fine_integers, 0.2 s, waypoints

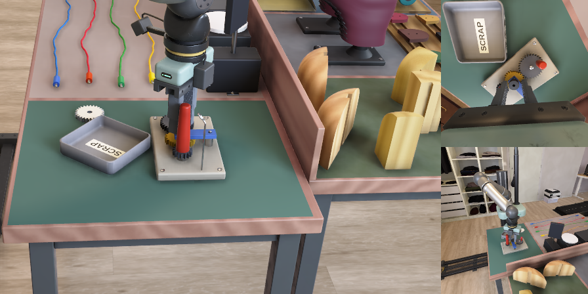R 557 -70 61, 0 0 -100, 58 81 0, 30. Camera 426 -1066 642, 17 83 -53, 99 -15 8
55664,-6970,6051,-9603,-29909,36,3022

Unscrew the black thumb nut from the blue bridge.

55603,-7035,6010,-9634,-29877,53,3522
